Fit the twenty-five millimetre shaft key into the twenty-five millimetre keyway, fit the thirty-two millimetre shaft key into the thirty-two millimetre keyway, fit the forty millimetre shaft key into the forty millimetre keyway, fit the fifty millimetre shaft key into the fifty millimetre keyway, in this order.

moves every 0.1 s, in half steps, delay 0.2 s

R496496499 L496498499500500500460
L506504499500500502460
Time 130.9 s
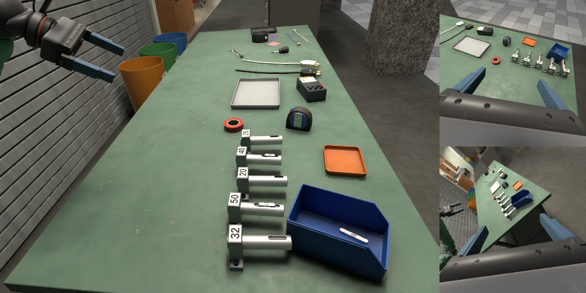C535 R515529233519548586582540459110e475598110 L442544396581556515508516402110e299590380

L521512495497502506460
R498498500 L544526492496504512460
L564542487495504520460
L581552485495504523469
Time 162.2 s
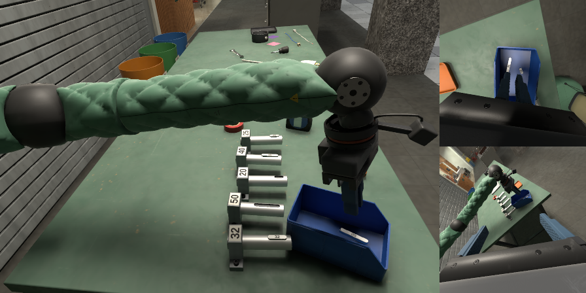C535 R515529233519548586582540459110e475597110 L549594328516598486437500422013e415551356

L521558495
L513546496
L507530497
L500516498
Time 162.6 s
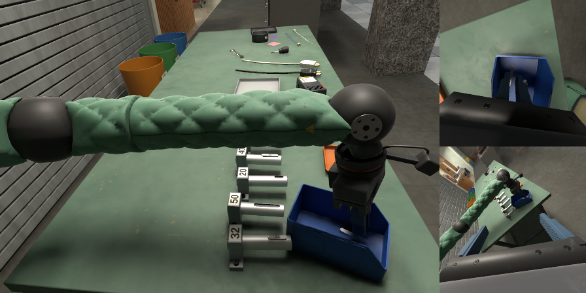C535 R516529233519548586582541459110e475597110 L555606327516598486437499422013e419554350

L498506502
hold
L496496499
hold
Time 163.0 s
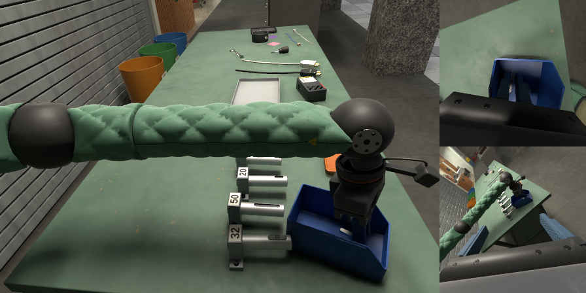C535 R515529233519548586582540459110e475597110 L555610327516598487437500422013e420556348

hold
L498500500
L496502499
L496502499
hold
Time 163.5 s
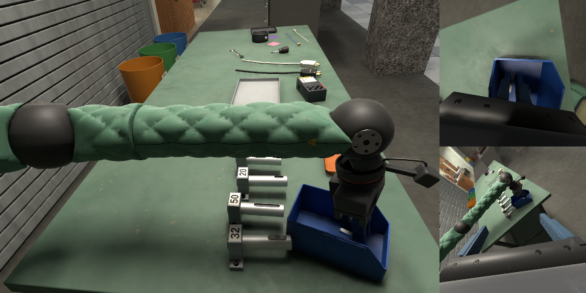C535 R516529233519548586582541459110e475597110 L555611327516598487437500422013e420556348

hold
L496496499500500498487
hold
L498498500500500500500
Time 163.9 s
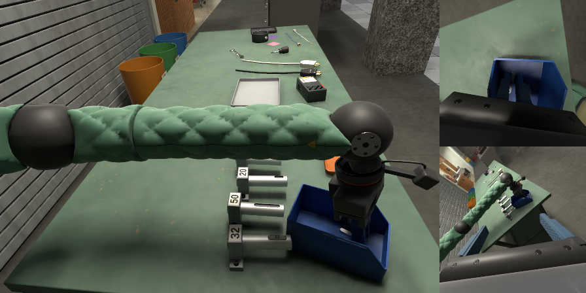C535 R516529233519548586582541459110e475597110 L555611327516598487437500422013e420556347

hold
L496494497
L496484499
L496468501
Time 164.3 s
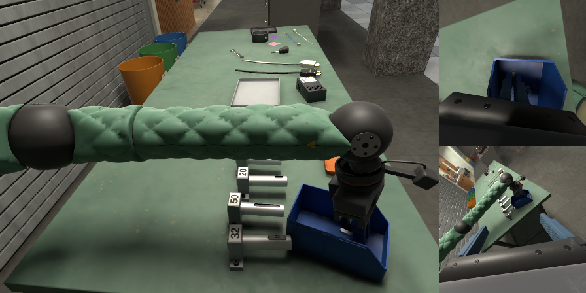C535 R515529233519548586582540459110e475597110 L555611327516598487437500422007e420556347

L488444502498494498500
L473428502497486495500e487492522
L453426505497478493500e464506539
L434436511495472493500
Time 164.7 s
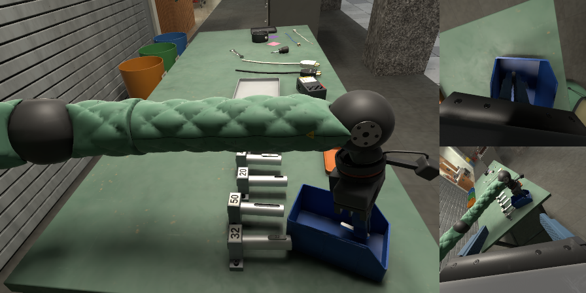C535 R516529233519548586582541459110e475597110 L554605327517598487439500421007e418554350

L419450513493470491500
L413464512493470491500
L411476514495470491500
L411484512495472493500
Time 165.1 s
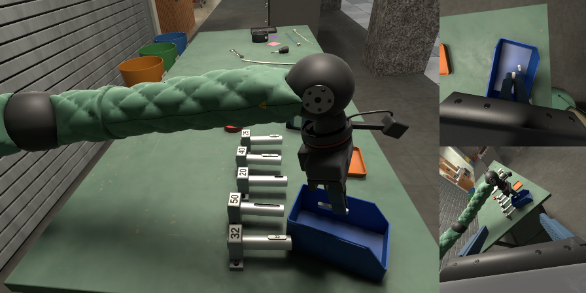C535 R515529233519548586582540459110e475597110 L541591329526596488455501411007e405557364

L422494511497474493500
L436504509497478493500
L461512505499486496500
L480516501500492498500e486524496
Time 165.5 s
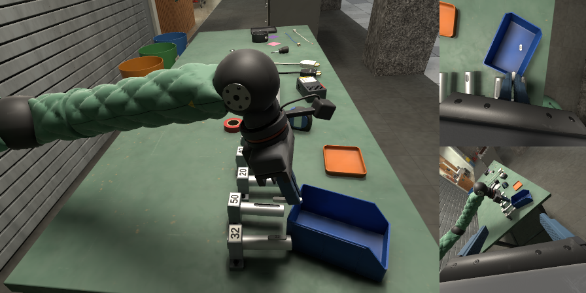C535 R515528233519548586582541459110e475597110 L523588332534594492476500403007e387563375

L492508501500496500500
hold
hold
hold
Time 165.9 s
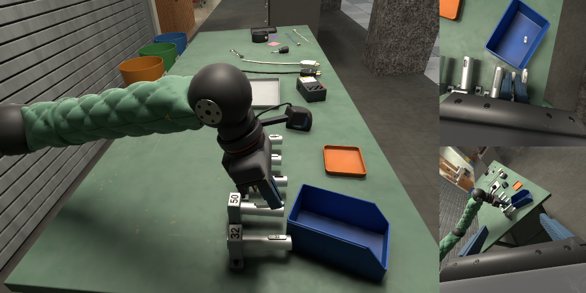C535 R516529233519548586582541459110e475597110 L518591333537593494483500401007e381568377

L501504510
L503510523
L506518531
L505522535500500498500
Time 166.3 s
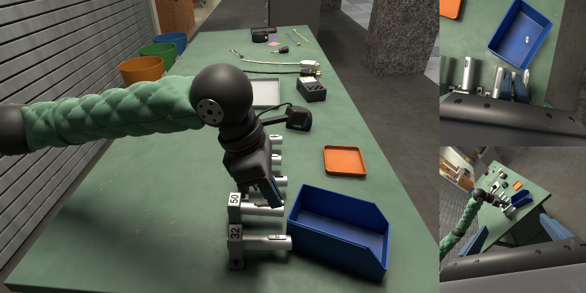C535 R515529233519548586582540459110e475597110 L518592334537593494483500401007e381568377

L502522529
L495518518
L493514507
L492512503
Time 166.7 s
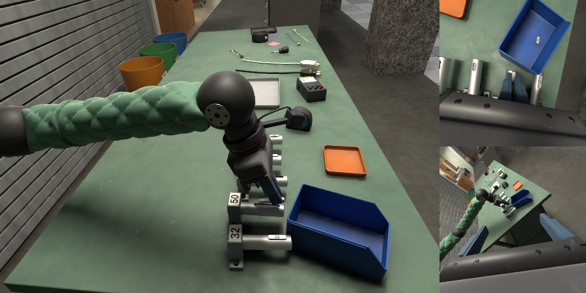C535 R516529233519548586582541459110e475597110 L519597341537593494483500401007e379569377

L492504501
L490500499
L490498499500500502500
L492500501501500504500
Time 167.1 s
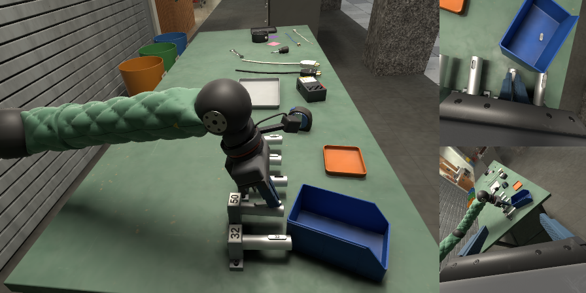C535 R516529233519548586582541459110e475597110 L518600341537593494483500401007e378570377

L494500499502500512500
L496504499503500521500
L496506499503500523500
L498506500501500518500
